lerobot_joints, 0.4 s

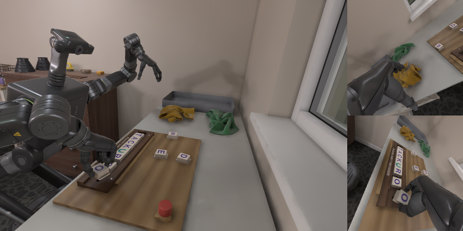R joints 141 75 -107 106 123 -71 -36, 481 -293 72, 0 0 -100, 40 92 0, 18, tips 16 23 124, 16 68 125, 6 45 63, -10 43 56, -22 42 51. L joints 140 69 -66 114 96 -108 46, 427 316 243, 0 0 -100, -100 0 0, 96, tips 15 12 123, 21 -106 124, 4 -106 125, -13 -107 122, -28 -104 102. Torso joints 99. Base. Camera 757 -692 412, -16 93 -34, 98 19 6
{"right_j1.pos": 140.5, "right_j2.pos": 74.5, "right_j3.pos": -107.4, "right_j4.pos": 106.3, "right_j5.pos": 123.4, "right_j6.pos": -70.7, "right_j7.pos": -36.4, "right_grip.pos": 19, "right_thumb_x.pos": 15.8, "right_thumb_y.pos": 23.2, "right_thumb_z.pos": 124.3, "right_index_x.pos": 16.1, "right_index_y.pos": 68.3, "right_index_z.pos": 125.3, "right_middle_x.pos": 6.5, "right_middle_y.pos": 44.7, "right_middle_z.pos": 63.0, "right_ring_x.pos": -10.3, "right_ring_y.pos": 43.3, "right_ring_z.pos": 56.1, "right_little_x.pos": -21.9, "right_little_y.pos": 41.9, "right_little_z.pos": 50.7, "left_j1.pos": 139.8, "left_j2.pos": 68.9, "left_j3.pos": -66.1, "left_j4.pos": 113.9, "left_j5.pos": 96.3, "left_j6.pos": -108.4, "left_j7.pos": 45.7, "left_grip.pos": 100, "left_thumb_x.pos": 15.1, "left_thumb_y.pos": 12.0, "left_thumb_z.pos": 123.1, "left_index_x.pos": 21.1, "left_index_y.pos": -105.7, "left_index_z.pos": 124.2, "left_middle_x.pos": 4.0, "left_middle_y.pos": -106.2, "left_middle_z.pos": 125.3, "left_ring_x.pos": -12.5, "left_ring_y.pos": -106.9, "left_ring_z.pos": 121.5, "left_little_x.pos": -28.1, "left_little_y.pos": -104.4, "left_little_z.pos": 102.2, "t1.pos": 99.0, "forward.pos": 0.0, "left.pos": 0.0, "turn_left.pos": 0.0}

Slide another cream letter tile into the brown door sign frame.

{"right_j1.pos": 136.2, "right_j2.pos": 71.1, "right_j3.pos": -107.9, "right_j4.pos": 102.5, "right_j5.pos": 131.6, "right_j6.pos": -76.3, "right_j7.pos": -58.0, "right_grip.pos": 3, "right_thumb_x.pos": 17.0, "right_thumb_y.pos": 41.9, "right_thumb_z.pos": 119.7, "right_index_x.pos": 18.2, "right_index_y.pos": 49.3, "right_index_z.pos": 119.8, "right_middle_x.pos": 6.5, "right_middle_y.pos": 44.8, "right_middle_z.pos": 63.1, "right_ring_x.pos": -10.6, "right_ring_y.pos": 43.6, "right_ring_z.pos": 56.0, "right_little_x.pos": -21.4, "right_little_y.pos": 41.6, "right_little_z.pos": 50.9, "left_j1.pos": 139.6, "left_j2.pos": 69.0, "left_j3.pos": -66.2, "left_j4.pos": 114.1, "left_j5.pos": 96.2, "left_j6.pos": -108.1, "left_j7.pos": 45.7, "left_grip.pos": 100, "left_thumb_x.pos": 15.1, "left_thumb_y.pos": 12.0, "left_thumb_z.pos": 123.1, "left_index_x.pos": 21.1, "left_index_y.pos": -105.7, "left_index_z.pos": 124.2, "left_middle_x.pos": 4.0, "left_middle_y.pos": -106.2, "left_middle_z.pos": 125.3, "left_ring_x.pos": -12.5, "left_ring_y.pos": -106.9, "left_ring_z.pos": 121.5, "left_little_x.pos": -28.1, "left_little_y.pos": -104.4, "left_little_z.pos": 102.2, "t1.pos": 100.1, "forward.pos": -0.1, "left.pos": 0.0, "turn_left.pos": 0.0}
